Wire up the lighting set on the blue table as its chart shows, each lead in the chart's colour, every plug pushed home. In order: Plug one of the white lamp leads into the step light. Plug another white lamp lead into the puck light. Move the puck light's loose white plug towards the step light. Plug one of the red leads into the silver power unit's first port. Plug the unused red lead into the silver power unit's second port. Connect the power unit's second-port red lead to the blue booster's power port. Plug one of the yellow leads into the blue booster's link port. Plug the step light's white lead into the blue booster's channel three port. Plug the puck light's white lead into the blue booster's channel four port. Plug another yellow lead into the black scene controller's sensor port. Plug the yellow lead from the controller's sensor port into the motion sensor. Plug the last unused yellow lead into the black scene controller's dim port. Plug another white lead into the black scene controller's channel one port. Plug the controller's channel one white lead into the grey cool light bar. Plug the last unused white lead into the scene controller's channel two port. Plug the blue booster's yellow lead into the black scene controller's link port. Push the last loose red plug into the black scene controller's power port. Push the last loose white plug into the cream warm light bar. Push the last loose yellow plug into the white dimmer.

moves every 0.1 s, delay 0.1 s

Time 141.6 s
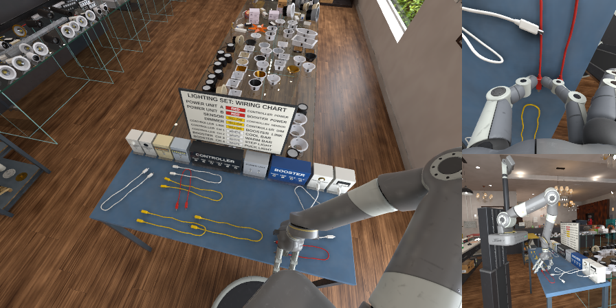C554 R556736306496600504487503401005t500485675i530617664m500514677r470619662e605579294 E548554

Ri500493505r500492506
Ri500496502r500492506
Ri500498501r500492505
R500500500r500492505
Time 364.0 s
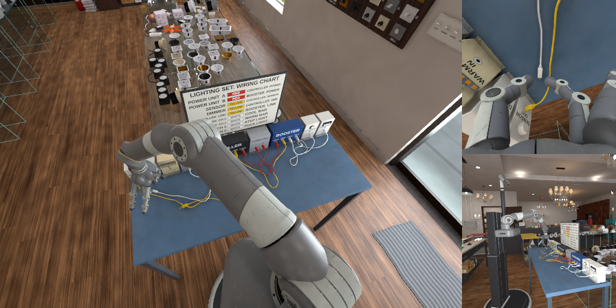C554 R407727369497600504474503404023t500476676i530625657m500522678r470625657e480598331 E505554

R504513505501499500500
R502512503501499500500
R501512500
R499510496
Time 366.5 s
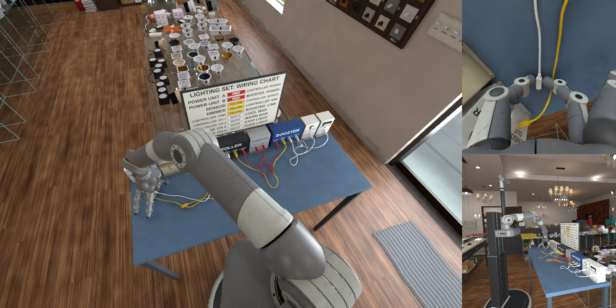C554 R407736367497600504475503403010t500483676i530625657m500516678r470625657e478604331 E505554

Rt500501500m500499500
Rt500509496i500497502m500485494r500496504
Rt500518492i500494506m500472487r500493506
Rt500523488i500493506m500465481r500493506
Rt500522489i500492506m500467482r500492506
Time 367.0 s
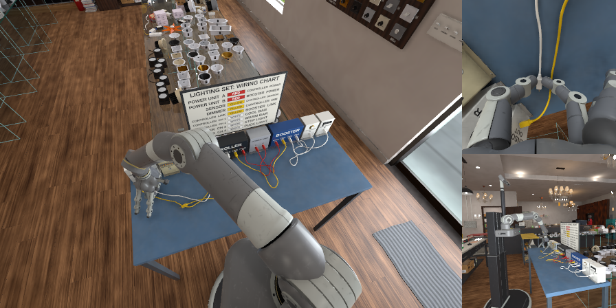C554 R407736367497600504475503403006t500485675i530621660m500514677r470620661e478604331 E505554

Ri500492506r500492506
Ri500492506r500492506
Ri500492505r500492505
Ri500492505r500492505
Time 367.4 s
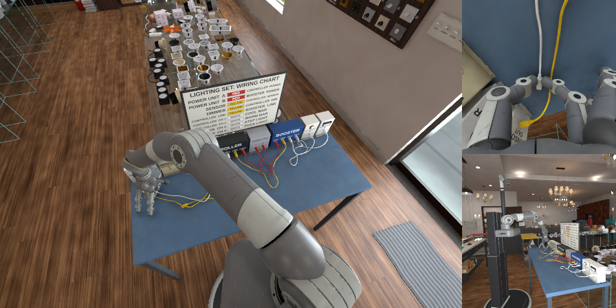C554 R407736367497600505475504403005t500486675i530612667m500514677r470611668e478604331 E505554

Ri500492505r500492505
R501497500i500492505r500492505
R501490500i500492504r500493504
R502482501498502500500
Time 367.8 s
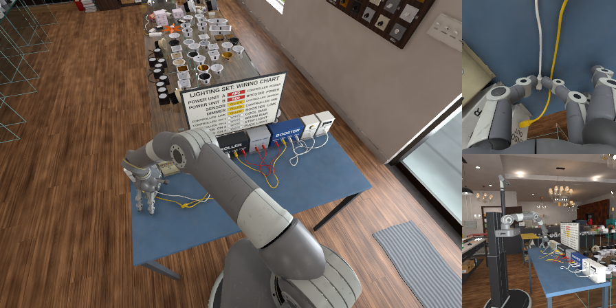C554 R407735367497600504475504403005t500486675i530602673m500514677r470602674e479603331 E505554

R504477501497505501500
R507479504495510502500i500496501
R512485505492514503500
R515493506489517505500
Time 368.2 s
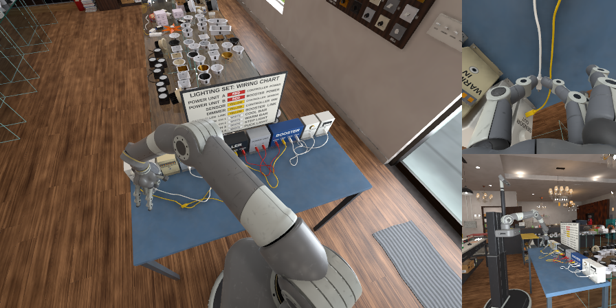C554 R409726368495600499464497407005t500486675i530595676m500514677r470599675e484597334 E505554

R517498508488520506500
R518501508488521507500
R518501507489521508500
R518501506490521509500
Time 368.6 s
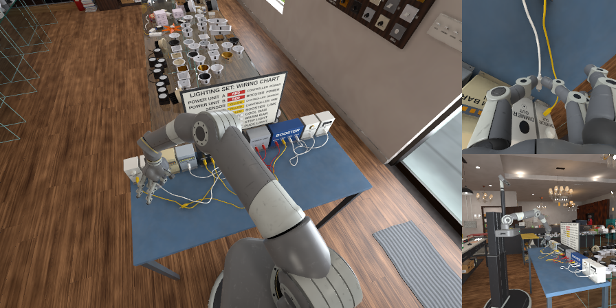C554 R417725371483597485439478424005t500486675i530594676m500514677r470599675e498597343 E505554

R518501507491521510500
R519502507492521511500
R519502506492521511500
R517501505493519511500
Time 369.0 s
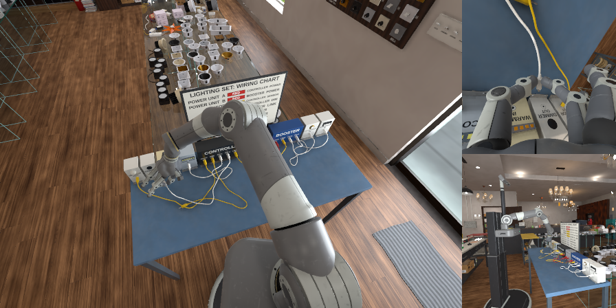C554 R424726373463591482423459451005t500486675i530594676m500514677r470599675e516597351 E505554

R515502504495517511500
R512502503497513508500
R508500502498508505500
R503500501499504503500
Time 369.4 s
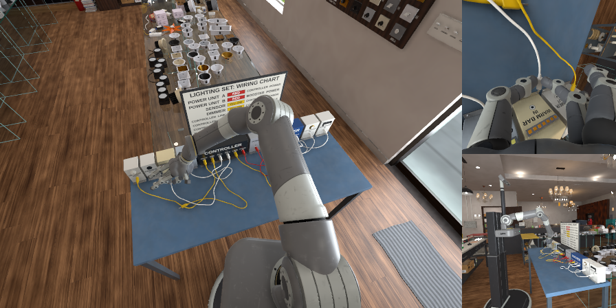C554 R429726375447584487420446473005t500486675i530594676m500514677r470599675e530599354 E505554

hold
hold
R501500500
hold
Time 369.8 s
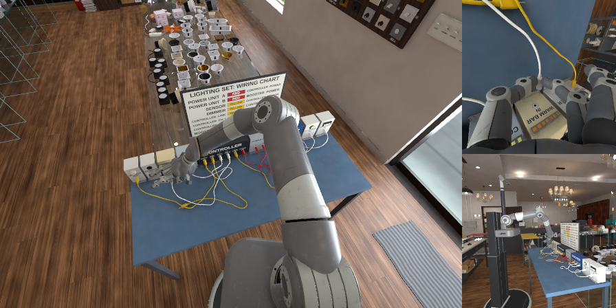C554 R430726376445583488421444475005t500486675i530594676m500514677r470599675e532599354 E505554

hold
Ri500508497r500510494
Ri500514493r500514492
Ri500514492r500514492
Ri500513492r500513491
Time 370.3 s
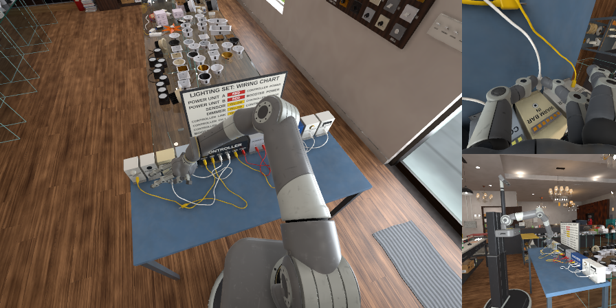C554 R430726376445583487421444475005t500486675i530603672m500514677r470610669e532599354 E505554

Ri500513491r500506495
Ri500512491r500505496
Ri500510492r500505495
Ri500507495r500508493
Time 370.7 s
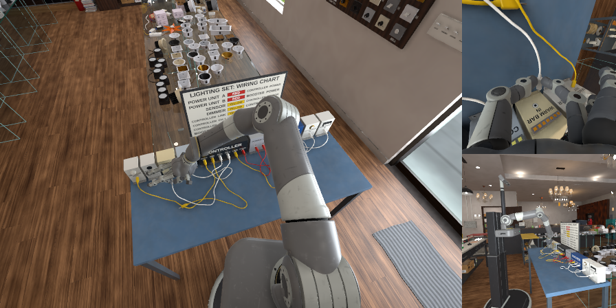C554 R430726376445583487421444475005t500486675i530618662m500514677r470618663e532599354 E505554

hold
hold
R497502510500501501500i500502498r500502498
R494505520
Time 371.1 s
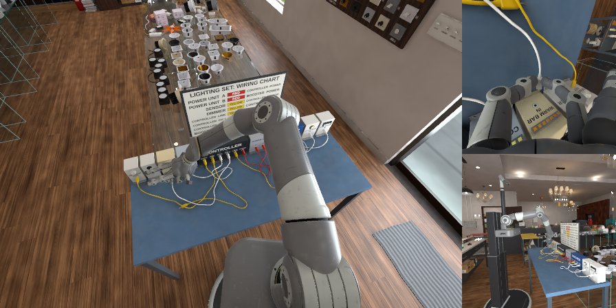C554 R430726376445583488421444475005t500486675i530624658m500514677r470625657e531601355 E505554

R493506523r500501499
R493505521500500501500
R495503516
R497501511
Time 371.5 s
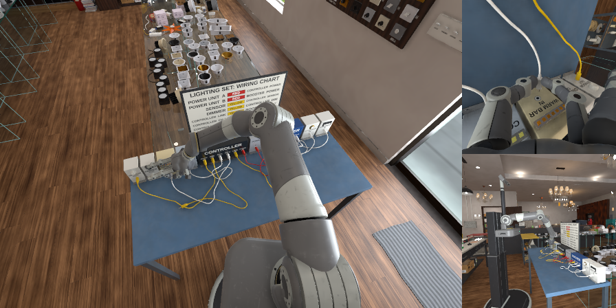C554 R427729386444582488422443476005t500486675i530626656m500514677r470626655e529608355 E505554

R498499507
R499500504
R499500503
R499499503
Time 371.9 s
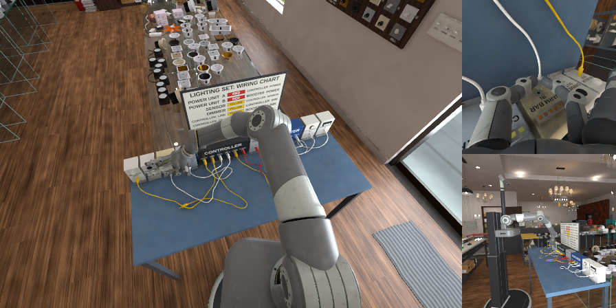C554 R426729389444582488422443476005t500486675i530626656m500514677r470626655e528609355 E505554

R499499504501501500500
R499499505
R499499505
R499500504
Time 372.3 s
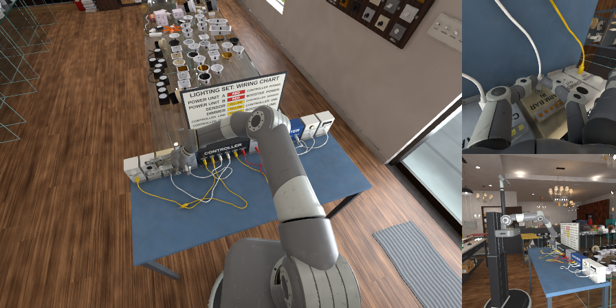C554 R426729390444582488421443476005t500486675i530626656m500514677r470626655e528609355 E505554

hold
hold
R499499505501500500500
R499499507
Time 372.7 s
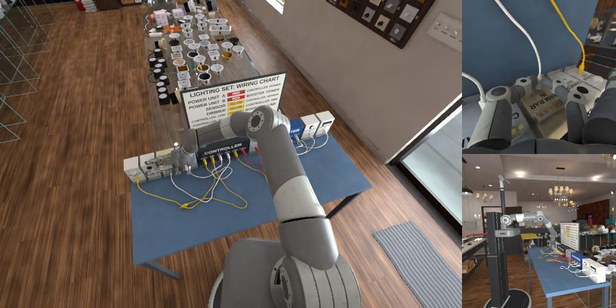C554 R426729390444582488421443476005t500486675i530626656m500514677r470626655e527609355 E505554

R498500509502500501500
R498500510
R498499511
hold
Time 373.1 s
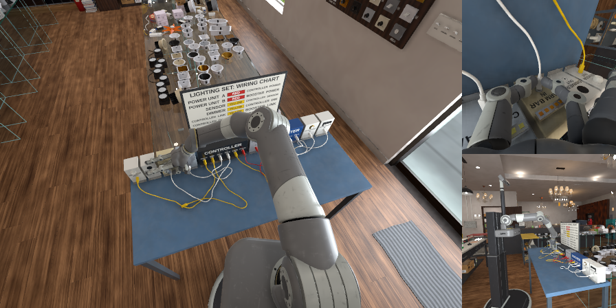C554 R425729392444582489422443475005t500486675i530626656m500514677r470626655e527610356 E505554

R498500507
hold
R499500504500500500500
R499500502
R499500501
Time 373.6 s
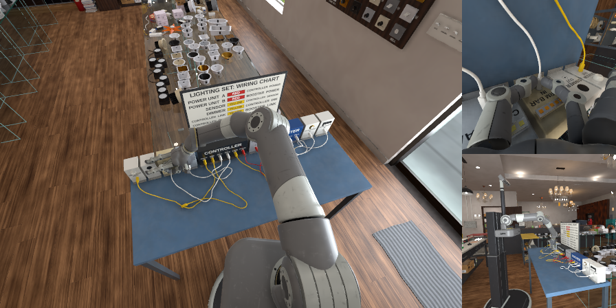C554 R426729392444582489422443475005t500486675i530626656m500514677r470626655e528610355 E505554

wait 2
R500500501500500500500t500511495m500483492
Rt500501500m500499500
Rt500498500m500501500
Rt500497500m500502500
Rt500496500m500503500
R500500500t500494500m500505500
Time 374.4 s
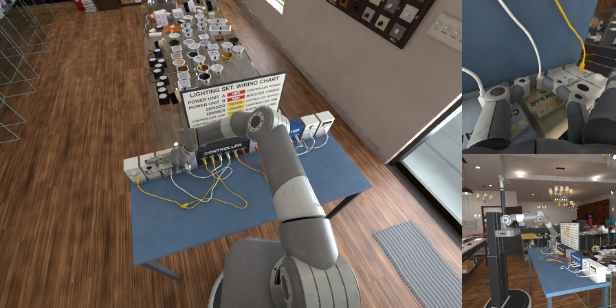C554 R426729392444582489422443475011t500482675i530626656m500517677r470626655e528610355 E505554

R503496498t500494500i500499501m500505500r500499501
R506491496
R511486489500499499500r500499501
R516484479500497498500m500500501
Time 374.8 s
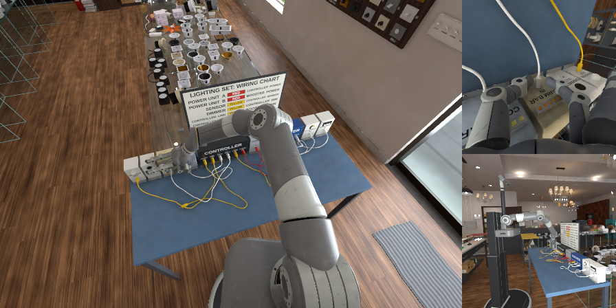C554 R428725389444582489422443475022t500477675i530625656m500522677r470625656e531605355 E505554

R516486473501491497500m500500501e506473496
R515490471502485495500
R511495474503478493500
R508498479504473491500
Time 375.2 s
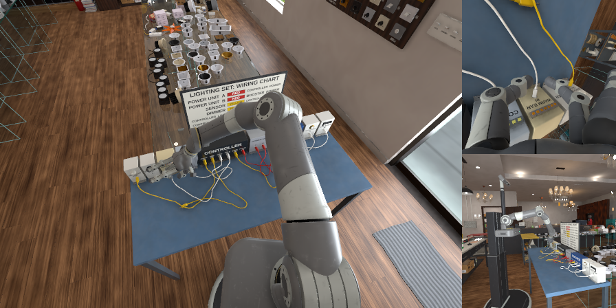C554 R435720377453586481426450456022t500477675i530625656m500522678r470625656e531594353 E505554

R506499482506471490500
R505499481507470490500
R506499481508470491500
R506499481509470493500
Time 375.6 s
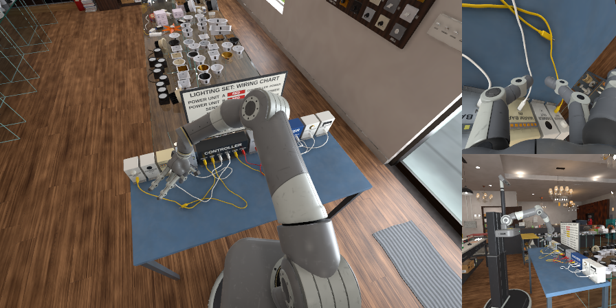C554 R439720368476594475448466422022t500477675i530625657m500522678r470625656e520590350 E505554

R506499481510469494500
R507499480510470495500
R507499480511470496500
R507499480512470498500
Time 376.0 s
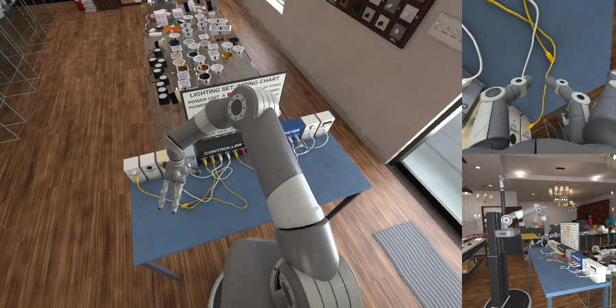C554 R442720360493598483489483402022t500477675i530625657m500522678r470625656e512582345 E505554

R507500480511471499500
R508501481510472500500
R507504483509476501500
R505507487507482502500
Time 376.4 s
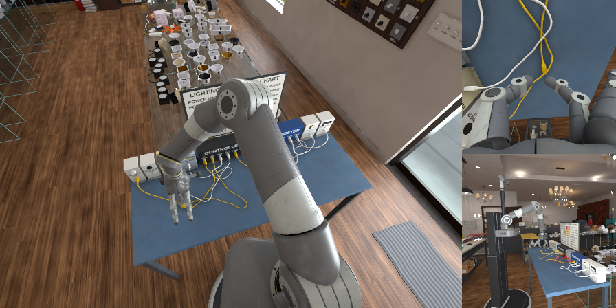C554 R445721352496600497531499405022t500477675i530625657m500522678r470625656e507574339 E505554

R503509492504489501500
R502508496502494500500
R501505498
hold
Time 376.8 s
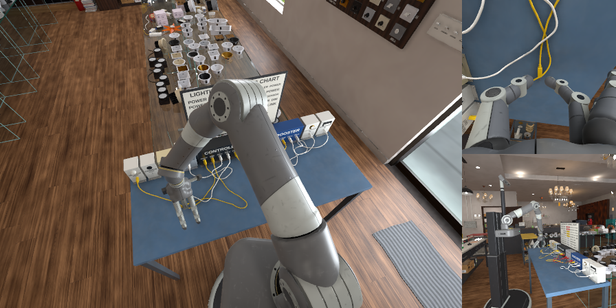C554 R446724350495600501542503409022t500477675i530625657m500522678r470625656e505574337 E505554

hold
R503508504500498500500t500499501m500501500
R505516507500496500500
R507520508500496500500
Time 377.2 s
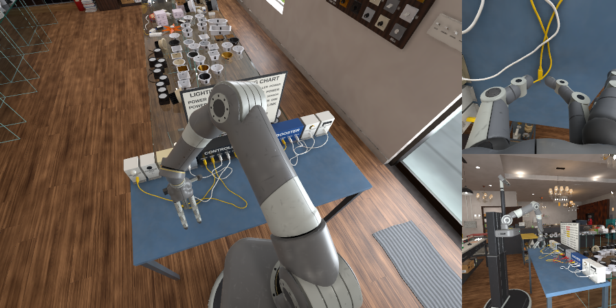C554 R447728351495600501544503410023t500476676i530625657m500522678r470625656e505577339 E505554

R506518508500496501500
R503516505
R502513501501499500500
R501507497
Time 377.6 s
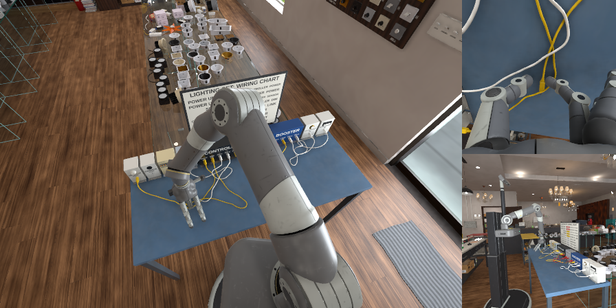C554 R449735353495600501548503412024t500475676i530625657m500523678r470625656e504582341 E505554

R500501494500500500500
R498500492
R495500492
R492500493
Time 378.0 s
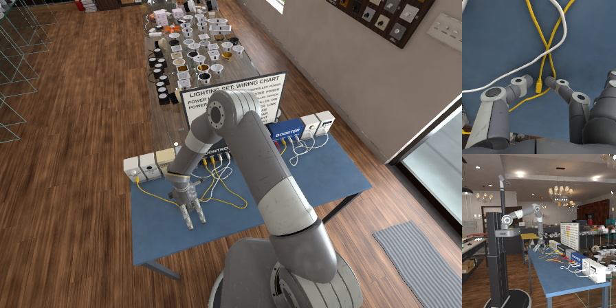C554 R448736350495600501548503412024t500475676i530625657m500522678r470625656e502582340 E505554

R493500495
R498500499
R502500502
hold
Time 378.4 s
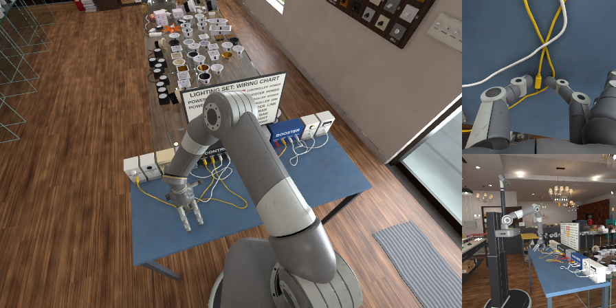C554 R447736350495600501548503412024t500475676i530625657m500522678r470625656e501582340 E505554

Rm500501500
hold
hold
R500501500500505500500
R499502500500509500500
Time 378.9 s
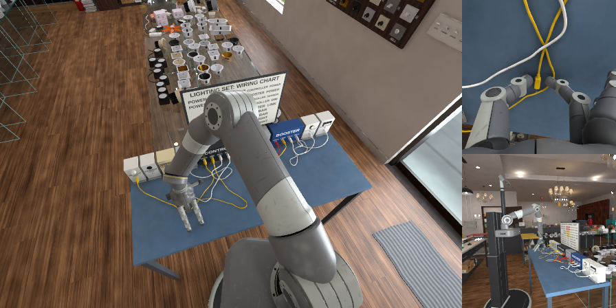C554 R447736350495600501547503412024t500475676i530625657m500522678r470625656e501582340 E505554

R499502500
R500502501500502500500
Rm500502501
R500502500t500499499
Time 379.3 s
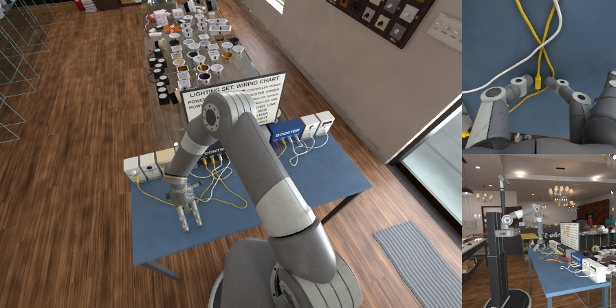C554 R446736350495600501540503408023t500476676i530625657m500522678r470625656e500582339 E505554

R500502500t500505500m500498501
Rt500506500m500496501
Rt500505500
Rt500506500m500495500
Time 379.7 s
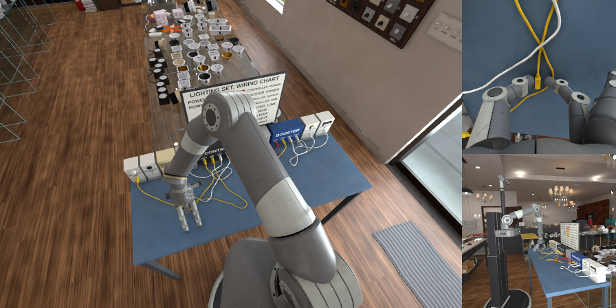C554 R446736350495600501540503408017t500480676i530625657m500520678r470625656e500582339 E505554

Rt500506500m500495500
Rm500495500
Rt500505500m500495500
Rt500505498i500499501m500493498r500499501
